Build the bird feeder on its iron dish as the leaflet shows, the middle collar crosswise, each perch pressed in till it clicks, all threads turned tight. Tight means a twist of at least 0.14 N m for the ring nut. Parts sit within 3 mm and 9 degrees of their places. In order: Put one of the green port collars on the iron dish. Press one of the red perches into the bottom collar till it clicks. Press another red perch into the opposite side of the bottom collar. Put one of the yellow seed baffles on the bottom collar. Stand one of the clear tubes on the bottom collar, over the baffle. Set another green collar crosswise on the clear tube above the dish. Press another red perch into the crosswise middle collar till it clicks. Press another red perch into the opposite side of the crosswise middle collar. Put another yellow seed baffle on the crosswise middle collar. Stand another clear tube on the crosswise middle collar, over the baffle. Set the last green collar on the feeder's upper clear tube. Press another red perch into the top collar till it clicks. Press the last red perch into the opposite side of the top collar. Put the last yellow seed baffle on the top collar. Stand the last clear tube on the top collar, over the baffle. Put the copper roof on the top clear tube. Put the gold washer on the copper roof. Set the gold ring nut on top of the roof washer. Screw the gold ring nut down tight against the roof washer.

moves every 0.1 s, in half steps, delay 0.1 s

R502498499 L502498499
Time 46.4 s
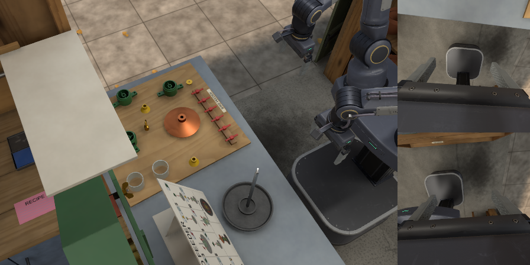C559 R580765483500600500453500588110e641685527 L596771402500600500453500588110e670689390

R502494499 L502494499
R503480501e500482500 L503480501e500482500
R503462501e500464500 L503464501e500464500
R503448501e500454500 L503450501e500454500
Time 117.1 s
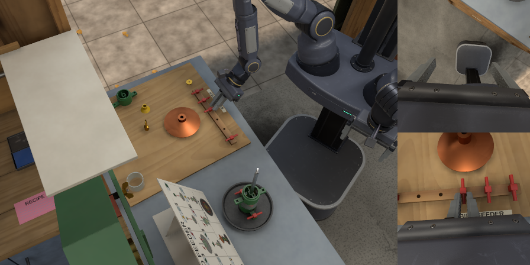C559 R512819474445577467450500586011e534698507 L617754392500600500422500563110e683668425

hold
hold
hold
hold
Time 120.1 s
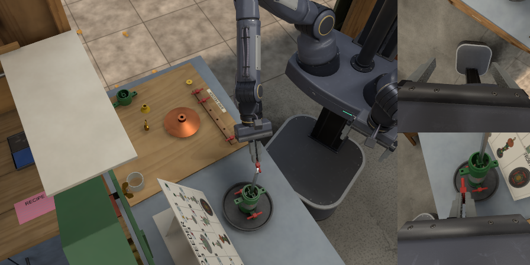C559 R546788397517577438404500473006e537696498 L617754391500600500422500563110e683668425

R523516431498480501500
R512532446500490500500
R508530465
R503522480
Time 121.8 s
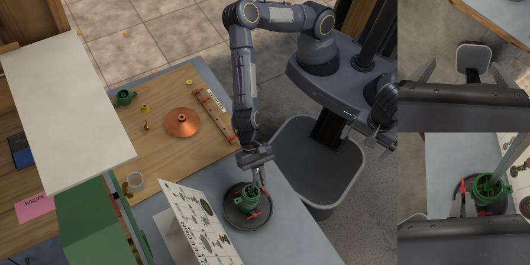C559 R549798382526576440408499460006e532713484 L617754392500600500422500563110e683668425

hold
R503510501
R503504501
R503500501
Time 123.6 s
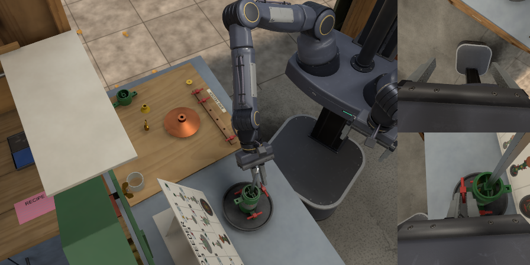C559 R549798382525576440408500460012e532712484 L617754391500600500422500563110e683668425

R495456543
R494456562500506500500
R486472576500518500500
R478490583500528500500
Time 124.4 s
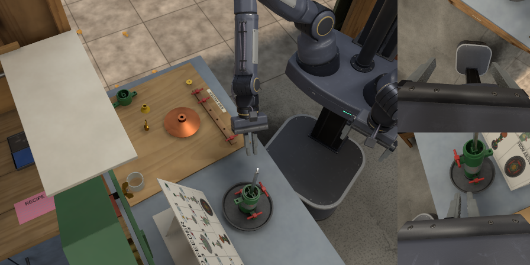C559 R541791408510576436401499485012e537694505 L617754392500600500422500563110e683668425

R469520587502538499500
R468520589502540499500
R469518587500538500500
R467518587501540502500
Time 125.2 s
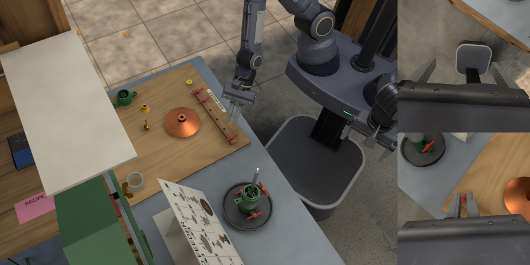C559 R526799445474576441408500540012e545684516 L617754391500600500422500563110e683668425

R469520589500540500500
R470518590500538500500
R469518593501540502500
R470518590501538502500
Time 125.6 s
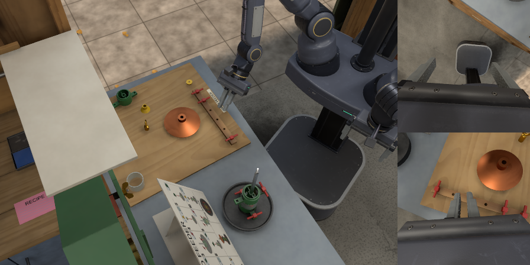C559 R519803463459576450423500564012e544685521 L617754391500600500422500563110e683668425

R472518585502536499500
R475520574502532499500
R480526561500526500500
R486530542500518500500
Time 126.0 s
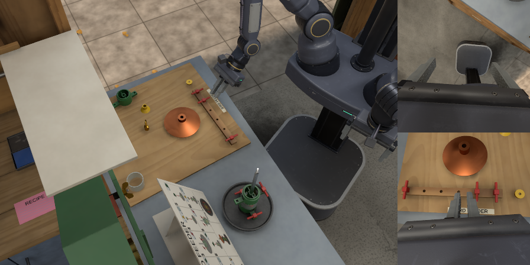C559 R512807481448577463442500582012e543687525 L617754392500600500422500563110e683668425

R495528521500510500500
R500518506
R503508501
hold
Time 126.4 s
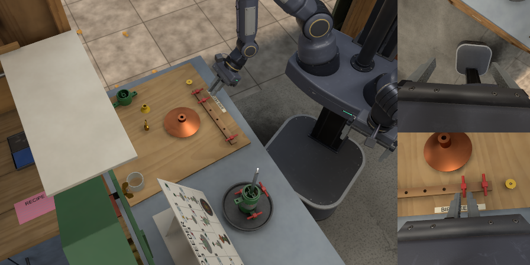C559 R510813487445577468450500587012e538692526 L616754391500600500422500563110e683668425

hold
hold
R497508497
R489516493
R486520490
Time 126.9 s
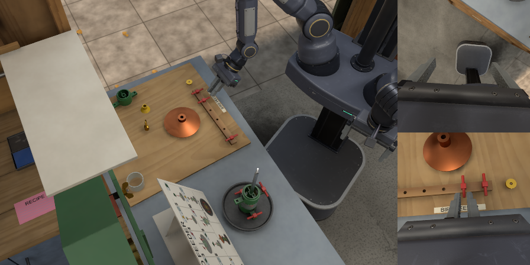C559 R510814487444577468450500587012e537693525 L617754392500600500422500563110e683668425

R491516493
R492514495
R494510496
R497506497
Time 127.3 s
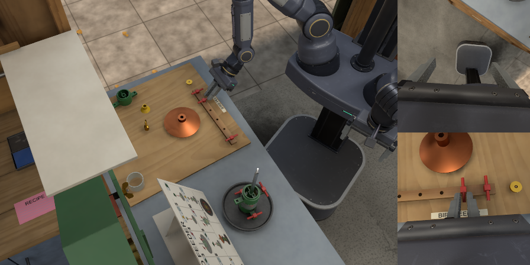C559 R507818485444577468450500586012e534697524 L617754391500600500422500563110e683668425

hold
hold
R504498499500500500488
hold
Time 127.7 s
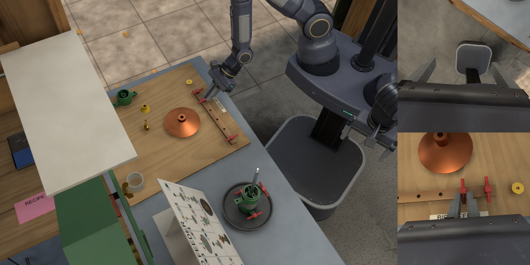C559 R506819485444577468450500586012e533698523 L617754392500600500422500563110e683668425

hold
R503498501
hold
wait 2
R503486501
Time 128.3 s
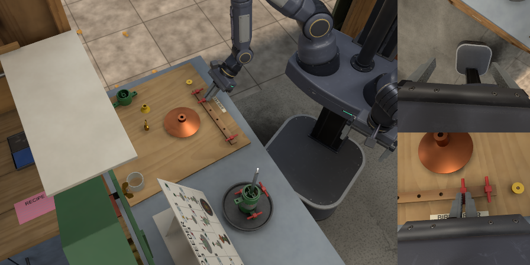C559 R506819484445577468450500586006e533698523 L617754392500600500422500563110e683668425

R502472499
R503454492500496500500
R504444481500492500500
R508446459501484502500
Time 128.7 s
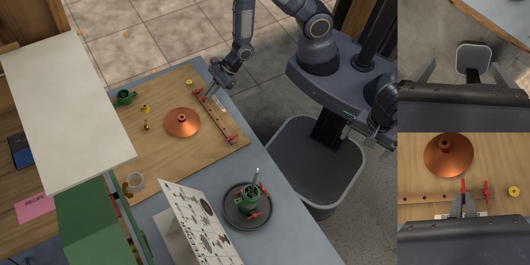C559 R506812483445577467448500586006e537693524 L616754392500600500422500563110e683668425

R510460436500476500500
R511470417500468500500
R513476405500462500500
R516476400500460500500
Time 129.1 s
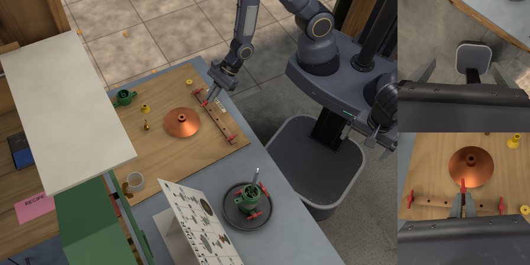C559 R508804469452577457433500575006e543686522 L617754391500600500422500563110e683668425

R514478403500462500500
R515478404498464501500
R515478404498462501500
R515478404500462500500
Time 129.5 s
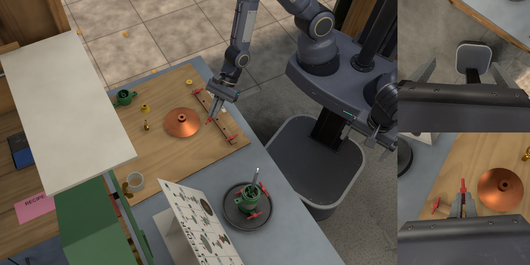C559 R511800449466577446416500553006e543686517 L617754391500600500422500563110e683668425

R515478404500462500500
R518478406500462500500
R516478406498462501500
R516478406498464501500
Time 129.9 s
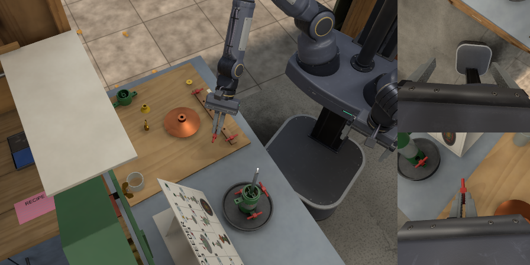C559 R513796428482577439404500528006e540690513 L617754391500600500422500563110e683668425

R516478406500464500500
R518478407500462500500
R518478406498460501500e469552458
R517478408498462501500e475552450
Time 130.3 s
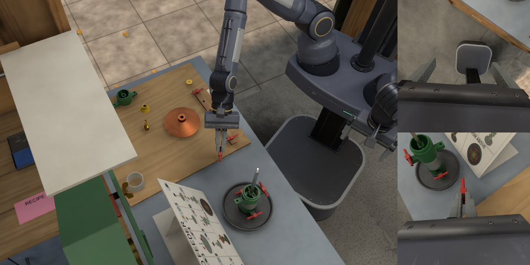C559 R516792409500577436400500501006e533698508 L617754391500600500422500563110e683668425

R518476407500464500500e478556442
R517478408500464500500
R515482411500464500500
R522496417498470501500
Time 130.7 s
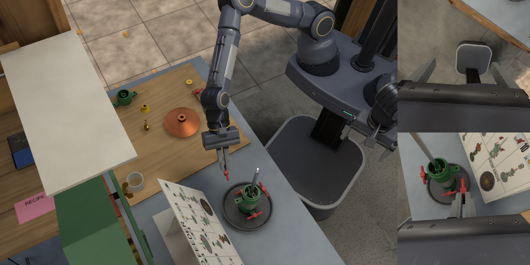C559 R519788389517577438403500474006e529709497 L617754391500600500422500563110e683668425

R528510427498478501500
R531524441
R529530457501496502500
R522526473
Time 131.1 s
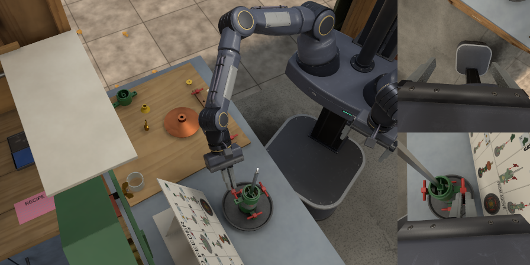C559 R524791375525577441408500461006e529720483 L616754391500600500422500563110e683668425

R515516484
R508508493
hold
hold
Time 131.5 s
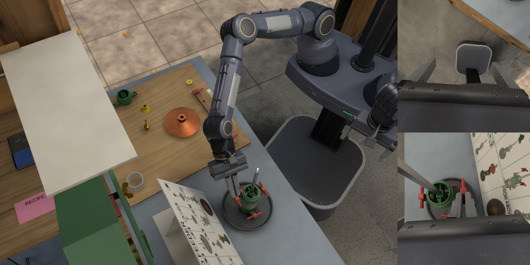C559 R527794372525577441408500461006e531722479 L617754392500600500422500563110e683668425

hold
R506502504
R507506508501500502500
R507510506
R505512502
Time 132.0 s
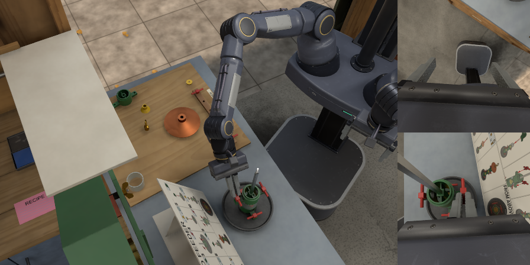C559 R527795373525577441408499461006e530722479 L617754391500600500422500563110e683668425

R504516500
R502516499500498500500
R502516499
R503516501
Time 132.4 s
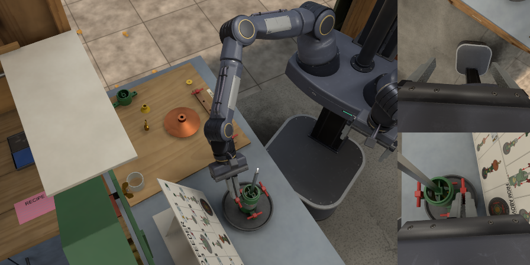C559 R527798372525577441408499460006e530724478 L617754392500600500422500563110e683668425

hold
hold
R503508501
R503504501
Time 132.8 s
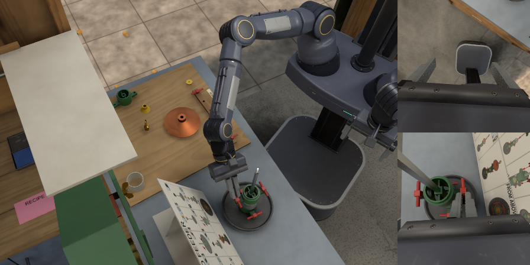C559 R527798373526576441408500460006e530725479 L617754392500600500422500563110e683668425

R503498501
R503496503
R503494503
hold
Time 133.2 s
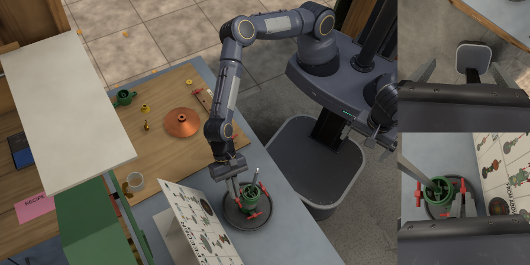C559 R527798373525577442408499460006e530724478 L616754391500600500422500563110e683668425

hold
R503498501
R503498501500500500510
R503498501500500500506
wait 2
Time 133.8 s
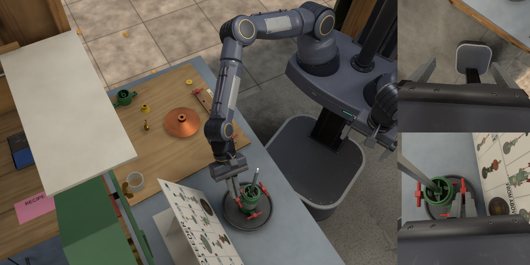C559 R527798373525577442408499460006e530724478 L617754392500600500422500563110e683668425

R503496503
R501486508
R494474519
R480460533
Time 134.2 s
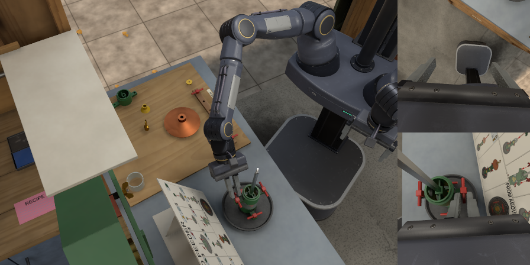C559 R527797373525577442408500460012e530723479 L616754391500600500422500563110e683668425

R470456546500502500524
R454464560500512500500
R447478576500522500500
R441496587500532500500
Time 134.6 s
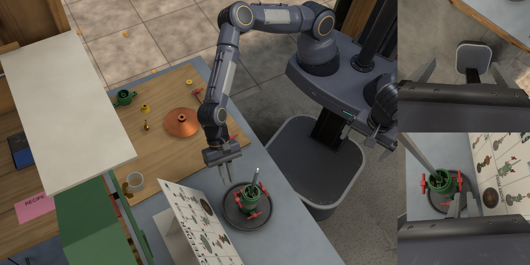C559 R521789382523577441407499463012e528717488 L617754392500600500422500563110e683668425

R442512588498538501500
R440520589497540499500
R440518591499540498500
R440518591500540500500
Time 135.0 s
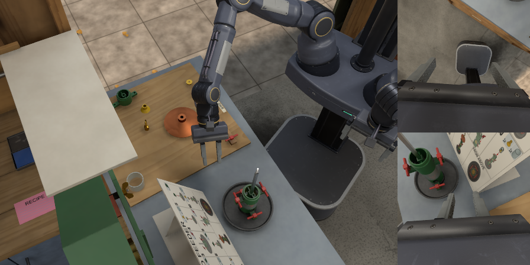C559 R507791400507576436401499488036e527709504 L617754392500600500422500563110e683668425

R440518591498540501500
R439518592498540501500
R439518592500540500500
R442516590500540500500
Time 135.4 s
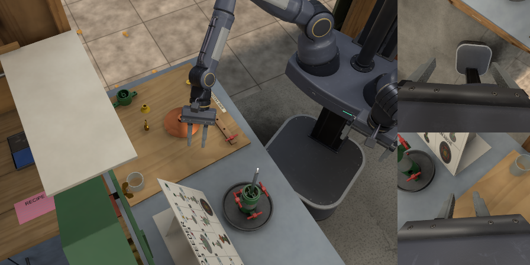C559 R494795419488576436402500517036e529704515 L617754392500600500422500563110e683668425

R443518592498540501500
R441518593498540501500
R440518595500540500500
R439516594501540502500
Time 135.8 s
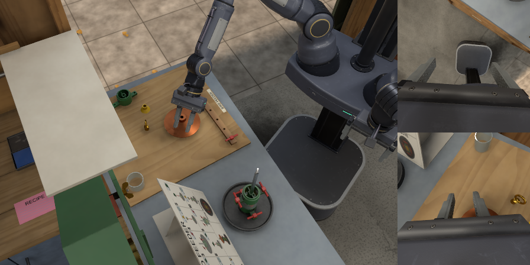C559 R481799439471575441411500545036e531701521 L617754392500600500422500563110e683668425

R440518595501542502500
R442518595498540501500
R442518595498540501500
R444518594501540502500
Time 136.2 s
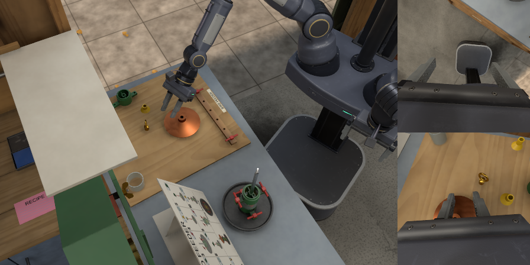C559 R468803458455575452427500569036e532700524 L617754391500600500422500563110e683668425

R449516586501536502500
R453518567501530502500
R458522552500524500500
R471522524500514500500
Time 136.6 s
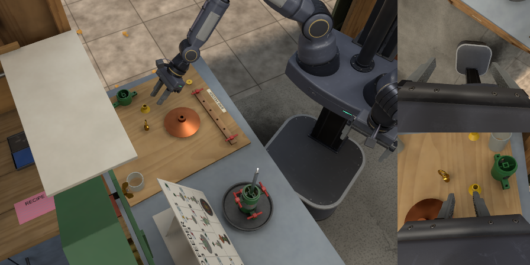C559 R456807476443574465447500585036e531702524 L617754391500600500422500563110e683668425

R483518506
R490510497
hold
hold
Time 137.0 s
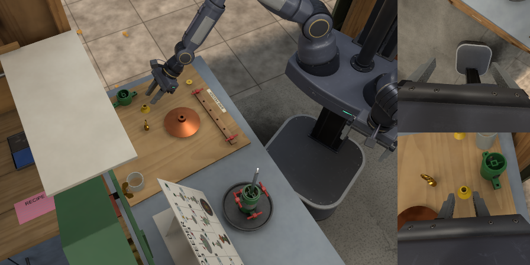C559 R451811479441575468453500588036e528706523 L616754391500600500422500563110e683668425

hold
R497506497
R488516492
R481528488
R477530485
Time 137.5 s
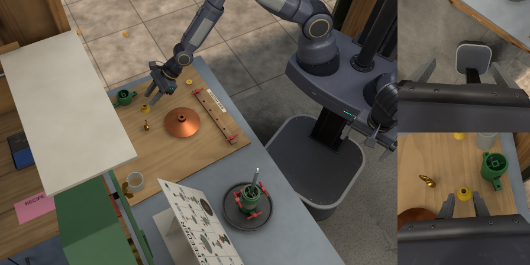C559 R450813478441575468453500588036e527708522 L617754392500600500422500563110e683668425

R481526488
R486516492499500503464
R495508498
R498502501
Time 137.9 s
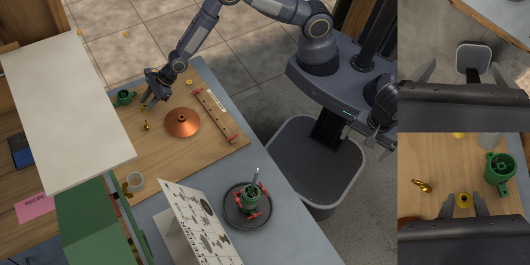C559 R445819475441574468453500588036e524714519 L616754391500600500422500563110e683668425

R500498500
hold
hold
hold
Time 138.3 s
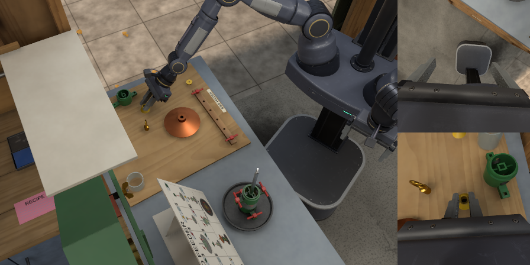C559 R445819475441574468453500588018e523715519 L617754392500600500422500563110e683668425

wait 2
R504484500
R506466498
R510442492500498500500
R520428480500494500500
